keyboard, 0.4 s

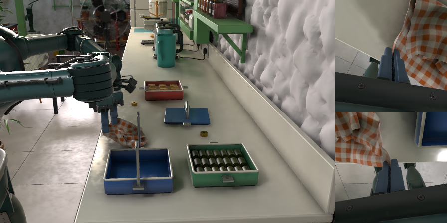R -195 438 1056, 0 100 0, 26 0 -97, 2. L -195 482 1237, 0 100 0, 39 0 -92, 2. Base. Camera 534, 0 34 94, 100 0 0

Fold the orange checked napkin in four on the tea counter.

R> d2 r38 w26 e4 x2 L> r62 w38 e7 x2
